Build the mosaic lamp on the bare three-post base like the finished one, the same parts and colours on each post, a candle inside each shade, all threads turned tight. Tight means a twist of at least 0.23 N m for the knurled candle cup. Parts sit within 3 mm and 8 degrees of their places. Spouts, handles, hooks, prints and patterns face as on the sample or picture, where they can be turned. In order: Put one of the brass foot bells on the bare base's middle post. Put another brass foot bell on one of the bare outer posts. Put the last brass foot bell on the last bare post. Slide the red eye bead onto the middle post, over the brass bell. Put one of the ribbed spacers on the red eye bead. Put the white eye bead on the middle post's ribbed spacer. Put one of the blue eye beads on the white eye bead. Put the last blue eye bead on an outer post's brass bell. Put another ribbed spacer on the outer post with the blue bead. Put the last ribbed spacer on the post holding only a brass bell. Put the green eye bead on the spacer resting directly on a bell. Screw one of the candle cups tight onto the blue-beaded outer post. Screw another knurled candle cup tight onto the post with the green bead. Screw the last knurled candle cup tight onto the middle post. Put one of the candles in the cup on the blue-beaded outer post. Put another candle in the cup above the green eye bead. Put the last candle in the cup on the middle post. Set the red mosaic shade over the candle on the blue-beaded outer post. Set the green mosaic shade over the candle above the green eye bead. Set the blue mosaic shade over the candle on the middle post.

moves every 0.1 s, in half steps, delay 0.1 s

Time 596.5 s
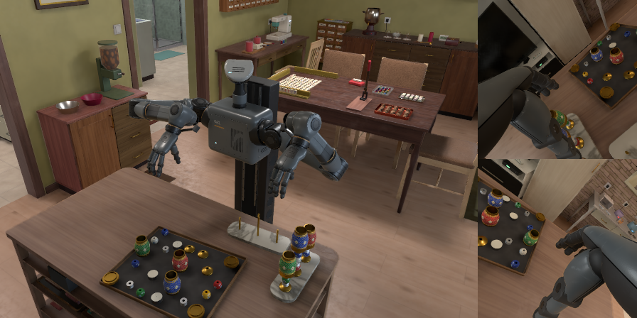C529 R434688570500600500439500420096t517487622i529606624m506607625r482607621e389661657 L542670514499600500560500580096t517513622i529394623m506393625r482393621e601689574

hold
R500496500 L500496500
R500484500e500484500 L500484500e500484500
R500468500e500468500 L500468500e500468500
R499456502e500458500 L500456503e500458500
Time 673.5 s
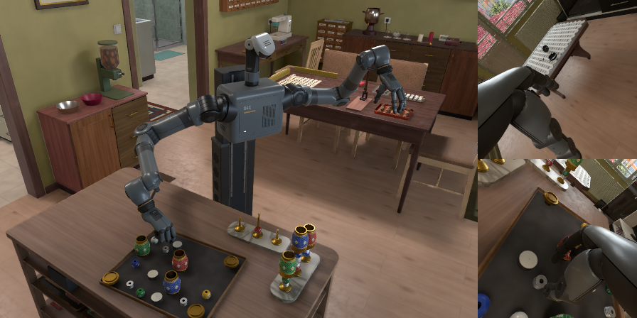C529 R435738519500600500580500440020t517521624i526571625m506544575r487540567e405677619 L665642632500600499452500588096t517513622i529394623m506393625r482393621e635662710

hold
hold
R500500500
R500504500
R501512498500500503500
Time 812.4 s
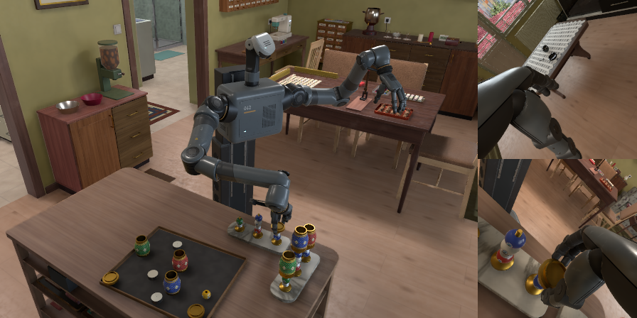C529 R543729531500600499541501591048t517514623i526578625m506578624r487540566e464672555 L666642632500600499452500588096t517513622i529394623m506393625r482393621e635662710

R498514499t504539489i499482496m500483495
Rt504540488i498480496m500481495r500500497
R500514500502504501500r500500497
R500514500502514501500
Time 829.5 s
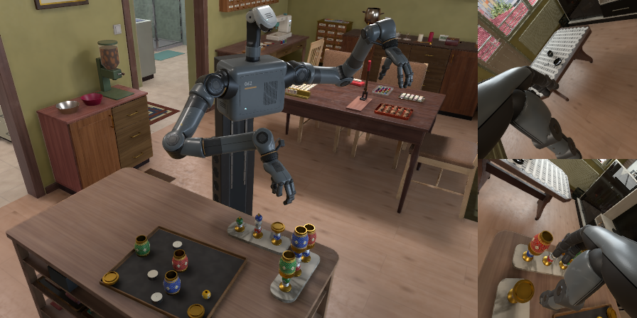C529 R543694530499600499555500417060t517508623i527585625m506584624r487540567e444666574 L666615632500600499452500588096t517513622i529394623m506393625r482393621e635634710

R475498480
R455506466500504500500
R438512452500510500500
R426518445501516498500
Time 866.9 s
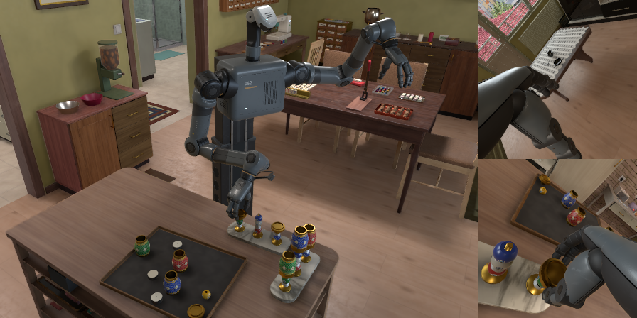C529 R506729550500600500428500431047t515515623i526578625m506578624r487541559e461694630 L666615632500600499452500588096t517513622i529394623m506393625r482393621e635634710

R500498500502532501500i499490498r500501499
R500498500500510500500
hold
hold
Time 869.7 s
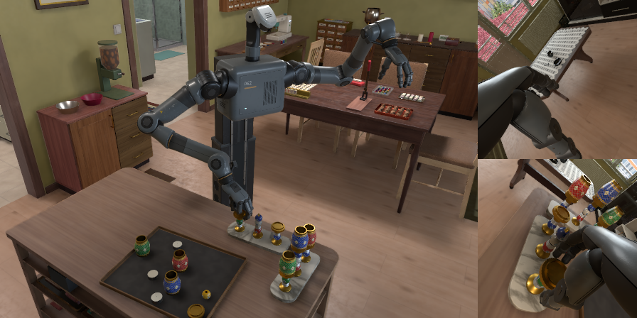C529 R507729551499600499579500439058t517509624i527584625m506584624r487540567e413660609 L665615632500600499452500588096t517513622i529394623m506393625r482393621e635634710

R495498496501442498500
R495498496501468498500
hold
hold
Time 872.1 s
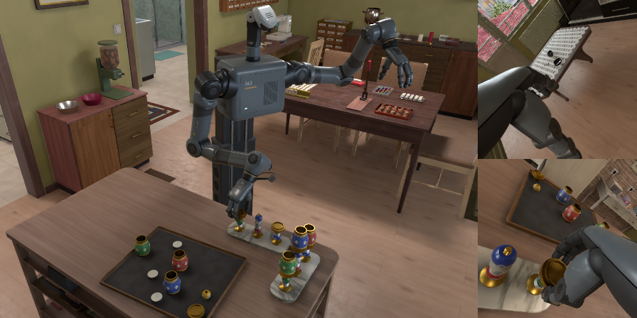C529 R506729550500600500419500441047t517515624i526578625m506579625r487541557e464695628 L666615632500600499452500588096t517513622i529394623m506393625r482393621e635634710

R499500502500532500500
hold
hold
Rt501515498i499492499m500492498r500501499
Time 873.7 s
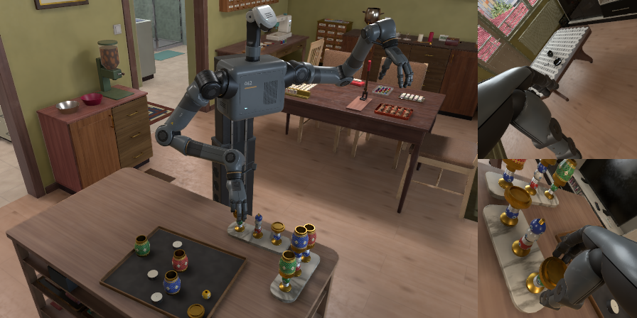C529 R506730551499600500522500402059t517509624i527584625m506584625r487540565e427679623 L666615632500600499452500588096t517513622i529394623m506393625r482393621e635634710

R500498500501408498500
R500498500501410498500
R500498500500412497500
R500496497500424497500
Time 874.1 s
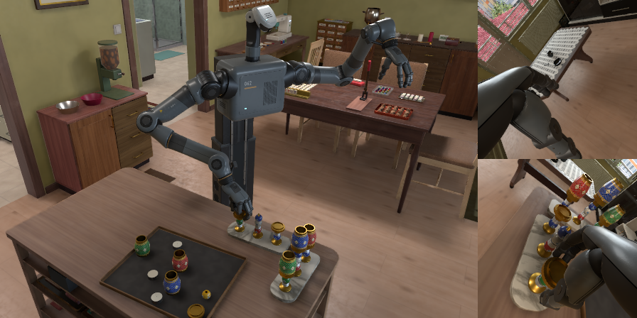C529 R506730551499600500579501439059t517509624i527584625m506584625r487540566e412658607 L665615632500600499452500588096t517513622i529394623m506393625r482393621e635634710

R498496496501442498500
R498498496500468500500
hold
R500498500501498498500
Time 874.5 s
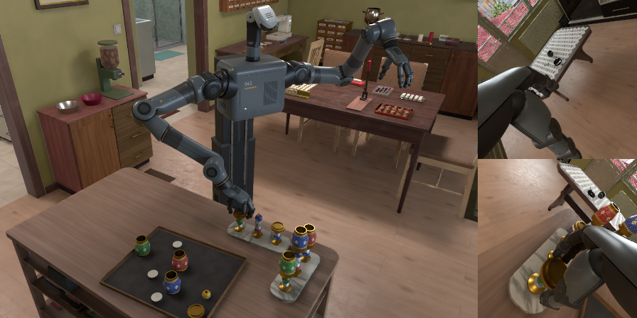C529 R506729551499600499596501471059t517509624i527584625m506584625r487540566e412639590 L666615632500600499452500588096t517513622i529394623m506393625r482393621e635634710

hold
hold
hold
hold
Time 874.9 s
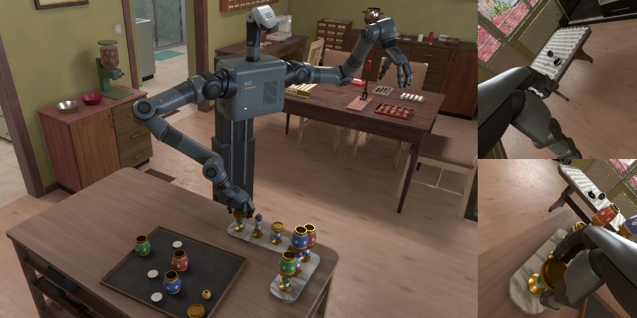C529 R506729551500600500596500471059t517509624i527584625m506584625r487540566e412638589 L665615632500600499452500588096t517513622i529394623m506393625r482393621e635634710

hold
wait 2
R500502500500504500500t500504500i500495500m500495500
R501502498500510500500
R502500501500518500500t500504500i500495500m500495500
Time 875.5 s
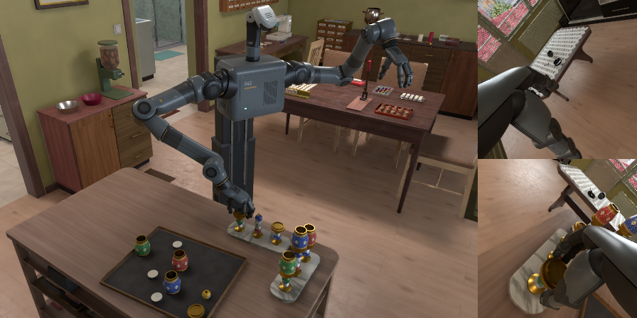C529 R506729551500600500595500470057t517510624i527583625m506583625r487540566e412639590 L666615632500600499452500588096t517513622i529394623m506393625r482393621e635634710

R502500501499530502500t500504500i500495500m500500499
R502500501500550500500t500504500i500499500
R500500500500570500500t501503500i500499500m500497500
R498500499499582502500t502510498i500496499m500493499r500501498e528612602
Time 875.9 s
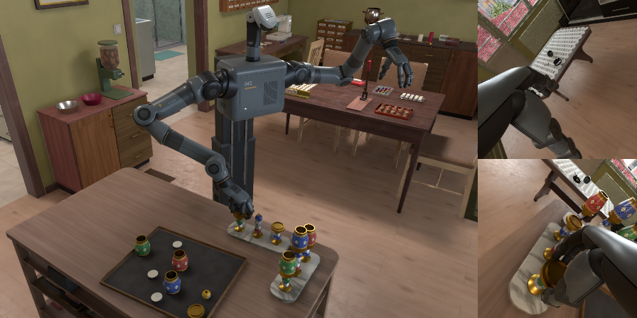C529 R507729551500600500585500448050t516513624i526578625m506581624r487540566e411650599 L666615632500600499452500588096t517513622i529394623m506393625r482393621e635634710

R500500497499588502500t502517497i499491498m500490498r500500497
R501500498499590502500t501518497i499489499m500489498
R501500498499590502500t500519497i499488499m500488498r500500497e580590563
R500500500499588502500r500500497
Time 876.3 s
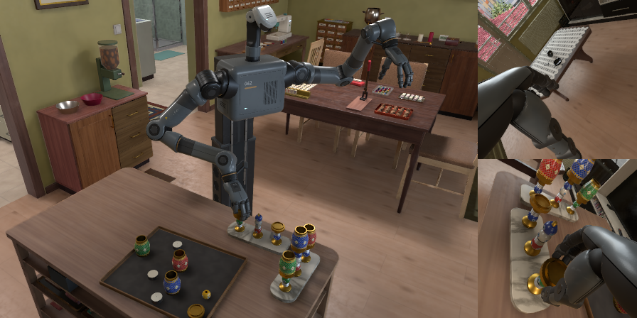C529 R507730550500600500528500404047t517515623i526578625m506579624r487540563e425678623 L666615632500600499452500588096t517513622i529394623m506393625r482393621e635634710

R500500500499588502500
R498500499500588500500r500500497e603558519
R498500499500588500500
R498500499502588501500
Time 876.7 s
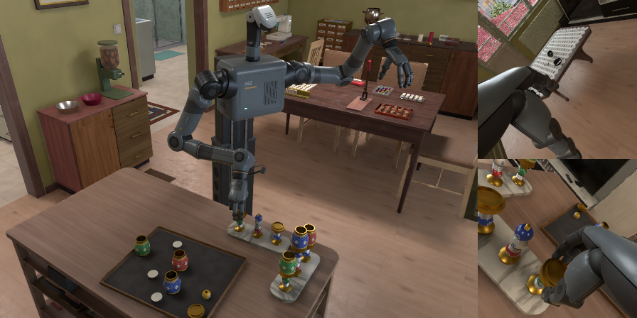C529 R507730550500600500469500405047t517515623i526578625m506579625r487540560e442688628 L666615632500600499452500588096t517513622i529394623m506393625r482393621e635634710

R500500500502586501500r500501498e606528493
R499500502500574503500
R499500502502556501500
R499500502500532500500t502520497r500501499
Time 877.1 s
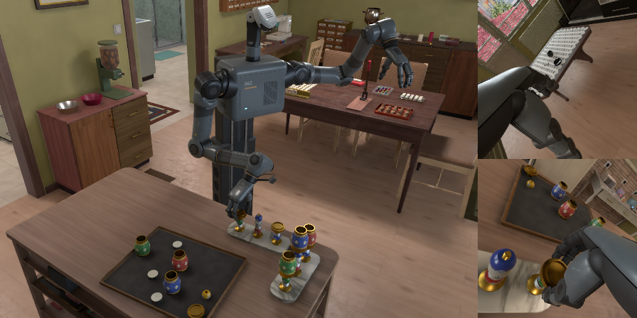C529 R506730550499600500419499441047t516515623i526578625m506579625r487541558e464695628 L666615632500600499452500588096t517513622i529394623m506393625r482393621e635634710

R499500502500510500500
hold
hold
R499500502500496500500t501515498i499492499m500492498
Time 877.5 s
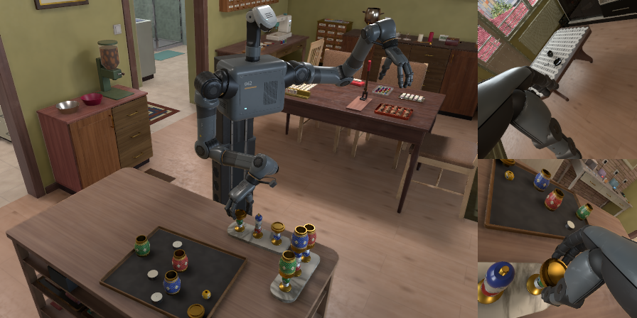C529 R506730550499600500411499454047t517515624i526578625m506578625r487542557e469695627 L665615632500600499452500588096t517513622i529394623m506393625r482393621e635634710

R500498500500494500500t500505500i500497500m500497500
R500498500500486500500t500499500i500501500m500501500
R499500502500474500500t500499500i500501500m500501500
R499500502501450498500t500498500i500502500m500502500
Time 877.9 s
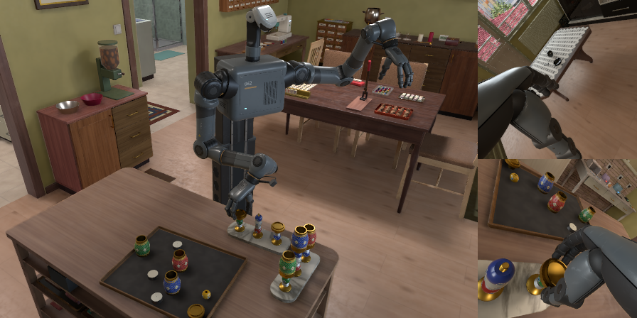C529 R506730550499600500415499448050t517513624i526579625m506580625r487542557e468695627 L666615632500600499452500588096t517513622i529394623m506393625r482393621e635634710

R500500500501428498500t499498500i500502500m500502500e409484504
R500500500500414500500t499495500i500505500m500505500r500499502
R499500502500410500500t500497500m500504500r500499505
R500500503500408500500t500498500m500502500r500499505e387450490
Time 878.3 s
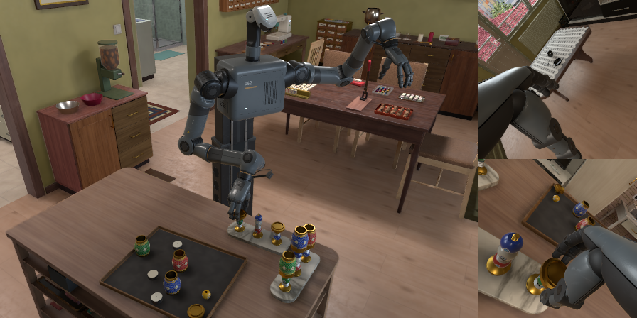C529 R506730550499600500455500411057t517510624i527583625m506583625r487542558e451692628 L666615632500600499452500588096t517513622i529394623m506393625r482393621e635634710

R500498503498408499500r500499506
R499498502500408497500i500500499r500499505
R499500502501410498500i500499500e403420455
R500500500501408498500r500500502
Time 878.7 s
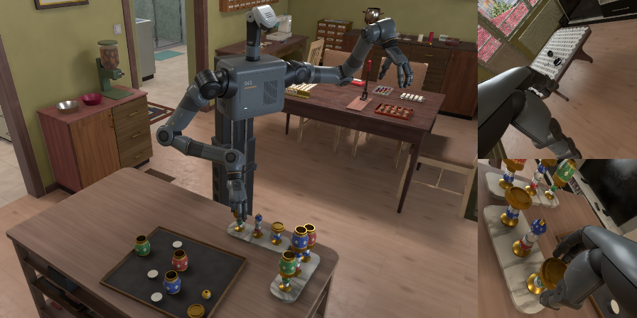C529 R507730551499600500522500402059t517509624i527584625m506585625r487540565e428680624 L666615632500600499452500588096t517513622i529394623m506393625r482393621e635634710

R498498499501408498500
R498498499500408497500
R498498499500412497500
R497498497501424498500
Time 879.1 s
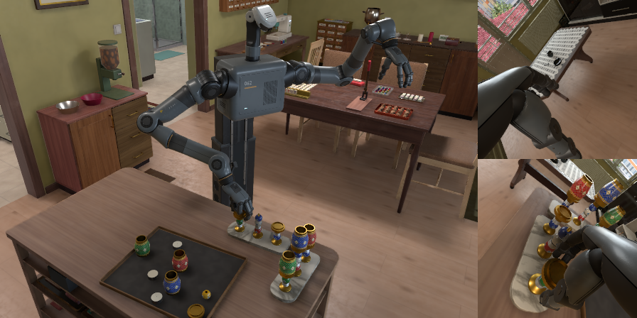C529 R507730551499600499580500439059t517509624i527584625m506585625r487540566e412658607 L665615632500600499452500588096t517513622i529394623m506393625r482393621e635634710

R497498495501442498500
R497498495501468498500
R497496497500490500500
hold
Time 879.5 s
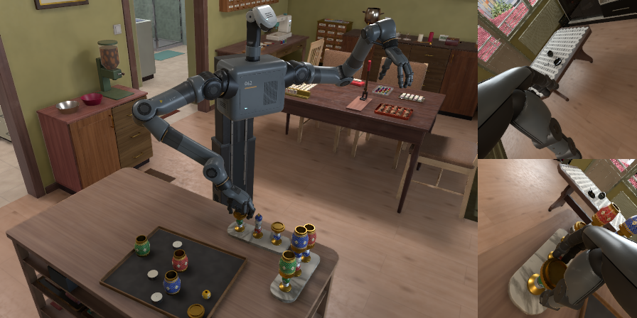C529 R506729550499600499596500471059t517509624i527584625m506585625r487540566e412639590 L666615632500600499452500588096t517513622i529394623m506393625r482393621e635634710

hold
R501500498
hold
R501502498500502500500t500505500i500496500m500495500
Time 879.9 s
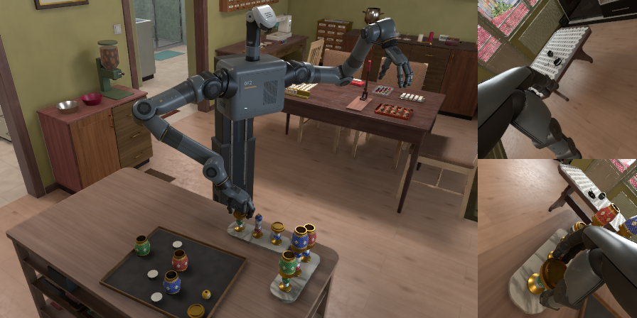C529 R506729550499600499596500471059t517509624i527584625m506585625r487540566e412639590 L665615632500600499452500588096t517513622i529394623m506393625r482393621e635634710

R501500498500506500500
R500500500500514500500i500496500m500494500
R502500501500524500500t500504500i500495500m500494500
R502502501500540500500t500499500i500495500m500499500
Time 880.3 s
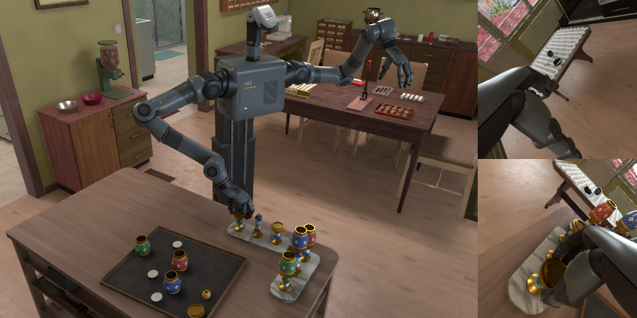C529 R507729550499600500592500461050t517513624i526579625m506579625r487540566e411644594 L666615632500600499452500588096t517513622i529394623m506393625r482393621e635634710

R502502501500560500500i500498500
R500500500500578500500t501508499i500497499m500496498
R498500499500586500500t502516498i500495499m500492498r500500497e540612600
R498500499499590502500t502521497i499490498m500488497
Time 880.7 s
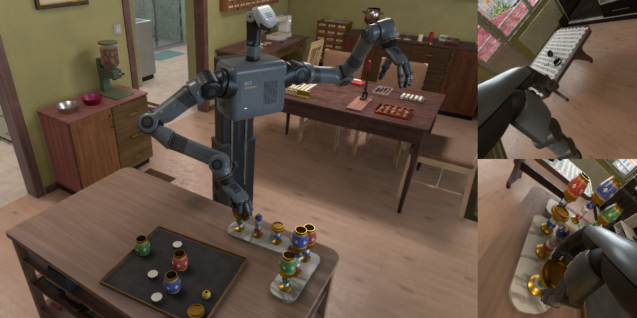C529 R507730550500600500566500425049t517513624i526578625m506579625r487540566e413659608 L666615632500600499452500588096t517513622i529394623m506393625r482393621e635634710

R500500497499590502500t501519497r500500497e576596572
R500500497499588502500t500519497i499488498m500487497r500500497
R500500497499588502500r500500497e595572536
R500500497499590502500r500500497
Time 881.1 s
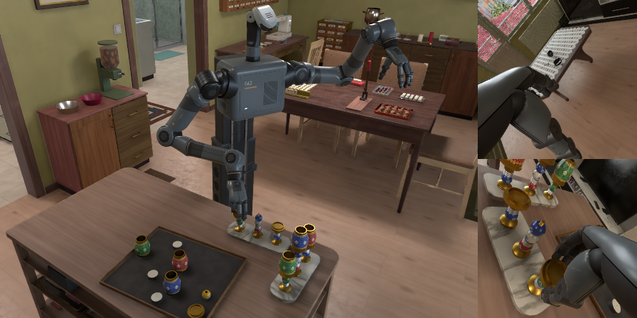C529 R507730550500600500495500400047t517514623i526576624m506578625r487540561e433684626 L666615632500600499452500588096t517513622i529394623m506393625r482393621e635634710

R498500499502590501500t501520497i499490499r500500497
R498500499502588501500e607542505
R500500500500588503500r500501498
R499500502500580503500
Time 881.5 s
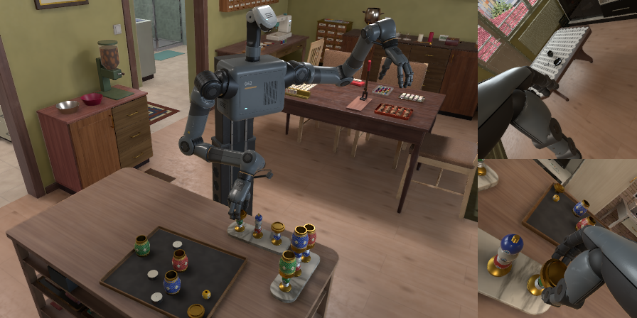C529 R507730550500600500440500420047t516514623i526576625m506578625r487540559e451692628 L666615632500600499452500588096t517513622i529394623m506393625r482393621e635634710

R499500502500566500500
R500500503500544500500m500488497r500501499e550504489
R500500503502520501500
hold
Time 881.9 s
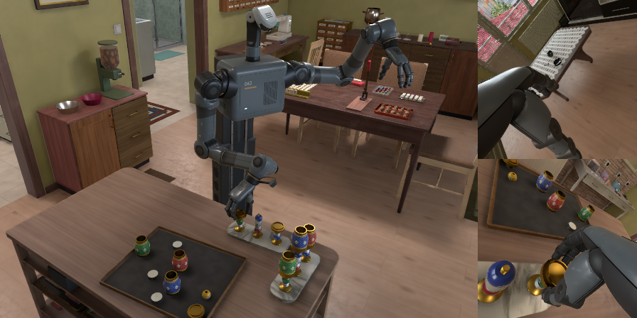C529 R506730550499600500411499454047t516514624i526577625m506578625r487542557e469695627 L666615632500600499452500588096t517513622i529394623m506393625r482393621e635634710

hold
hold
R500498503501496498500t500510499i500495499m500494499
R499498504500492497500t499500500i500499500m500499500
R499498504498484499500t500499500i500501500m500501500
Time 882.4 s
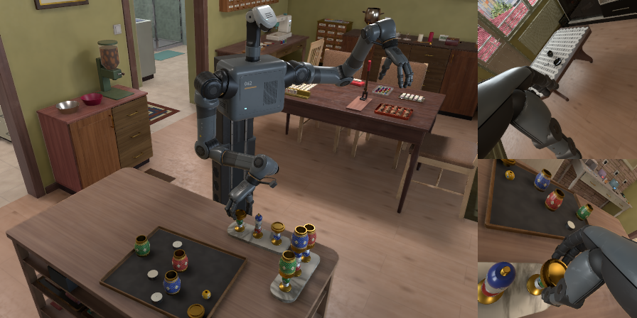C529 R506730550499600500411500454047t517514624i526577625m506579625r487542557e469695627 L665615632500600499452500588096t517513622i529394623m506393625r482393621e635634710

R500498503500474500500t500498500i500501500m500501500
R500498503500450500500t500498500i500501500m500502500
R500500503500428500500t500497500i500502500m500502500
R502500501500414500500t500496500i501505500m500505500r500499504e392474500
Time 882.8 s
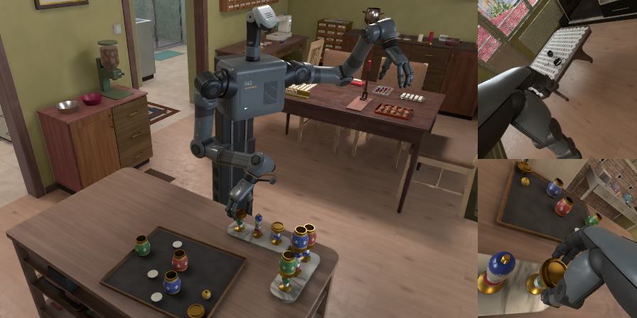C529 R506729550499600500423499436052t517512624i527580625m506581625r487542557e462695628 L666615632500600499452500588096t517513622i529394623m506393625r482393621e635634710

R500500500501410498500t500498500i500505500r500499505
R499500502501408498500i500503500m500502500r500499505
R499500502498408499500m500500499r500499505e389438482
R499500502498408499500i500499500m500499499r500499505
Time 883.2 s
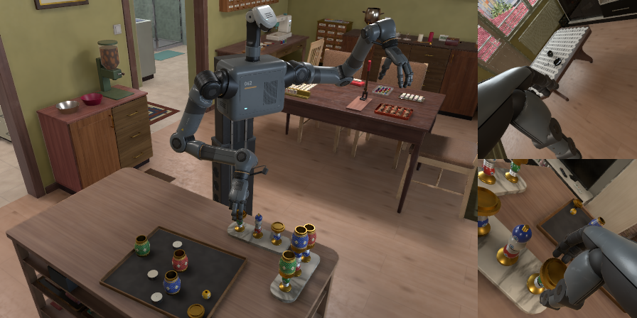C529 R507730550499600500480500402059t517509624i527585625m506585625r487541562e439687627 L666615632500600499452500588096t517513622i529394623m506393625r482393621e635634710

R499498502500408497500
R497498500500408497500
R497498500501410498500e426396417
R498500499501408498500
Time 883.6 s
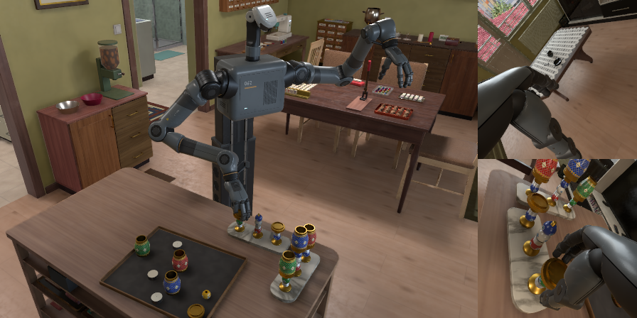C529 R507729551499600499547500412059t517509624i527584625m506584624r487540566e418670618 L665615632500600499452500588096t517513622i529394623m506393625r482393621e635634710

R500500497500412497500
R498498496500426497500
R495496496500442500500
R495496496500468500500
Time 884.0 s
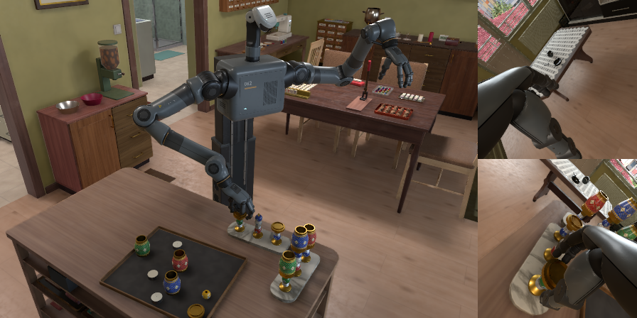C529 R507730551500600499591500458059t517509624i527584625m506584624r487540567e411646596 L665615632500600499452500588096t517513622i529394623m506393625r482393621e635634710

hold
hold
R500500500500500500500
Rt500503500i500499500m500497500
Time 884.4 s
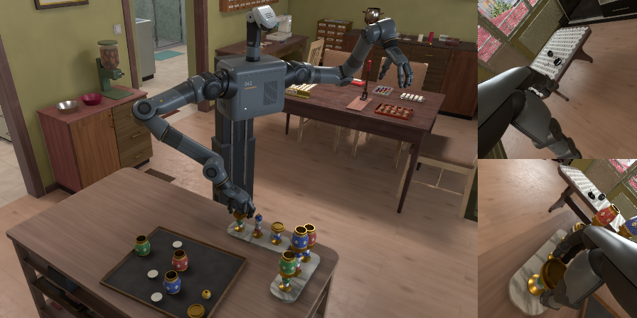C529 R507729551500600499596500471059t517509624i527584625m506584624r487540567e412639590 L666615632500600499452500588096t517513622i529394623m506393625r482393621e635634710

R500500497500504500500t500505500i500496500m500495500
R500500497500510500500
R500500500500518500500t500504500i500496500m500495500
R502500501500530500500t500499500i500495500m500501500
